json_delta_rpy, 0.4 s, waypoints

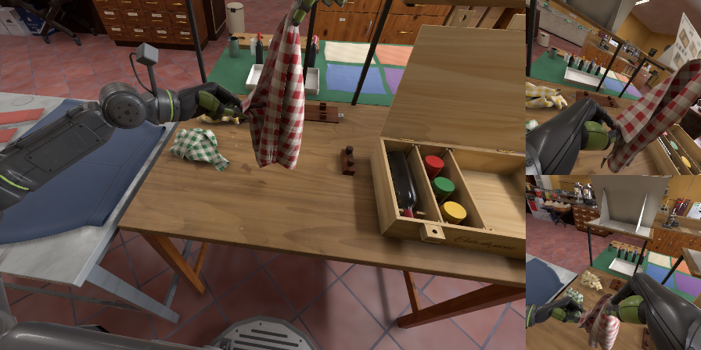R 510 15 419, -4 49 -87, 100 7 -1, 0, tips 16 43 125, 16 52 126, 7 45 63, -10 43 56, -22 42 51. L 509 114 233, -1 -91 -42, -100 1 0, 0, tips 16 -45 124, 16 -59 125, 6 -45 63, -10 -43 56, -22 -42 51. Base. Head 8 50. Camera 99 12 528, 63 9 -77, 14 -99 0

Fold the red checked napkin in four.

{"right": {"position": {"x": 0.2, "y": -0.1, "z": -0.3}, "thumb": {"thumb_x": 4.5, "thumb_y": 38.4, "thumb_z": -19.5}, "index": {"index_x": 7.9, "index_y": -37.2, "index_z": -21.8}, "middle": {"middle_x": 0.0, "middle_y": -0.2, "middle_z": 0.6}, "ring": {"ring_x": -0.1, "ring_y": 0.3, "ring_z": -0.2}, "little": {"little_x": 0.6, "little_y": -1.0, "little_z": 0.7}}, "left": {"position": {"x": 0.3, "y": -0.1, "z": -0.4}, "grip": 0.11, "thumb": {"thumb_x": -1.1, "thumb_y": 23.1, "thumb_z": 0.9}, "index": {"index_x": -1.1, "index_y": -14.0, "index_z": 0.9}, "middle": {"middle_x": 0.0, "middle_y": 1.0, "middle_z": 7.0}, "ring": {"ring_x": 0.0, "ring_y": 4.3, "ring_z": 7.4}, "little": {"little_x": 1.0, "little_y": 2.0, "little_z": 5.0}}, "base": {"forward": 0.0, "left": 0.1, "turn_left": 0.0}, "head": {"pan": 0.1, "tilt": 0.0}}
